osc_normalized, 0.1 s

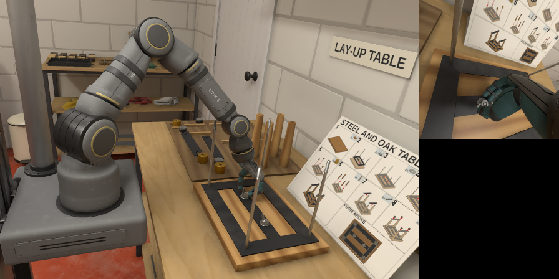R 496 67 54, -16 24 -96, 74 -61 -28, 19, tips 13 23 104, 20 56 106, 5 55 105. Base. Camera 90 -668 571, 32 86 -40, 95 -31 9

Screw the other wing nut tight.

[-0.005, 0.003, 0.033, 0.001, -0.004, 0.357, 0.44, 0.000, 0.000, 0.000, 0.000, 0.000, 0.000, 0.000, 0.000, 0.000, 0.000, 0.000, 0.000]
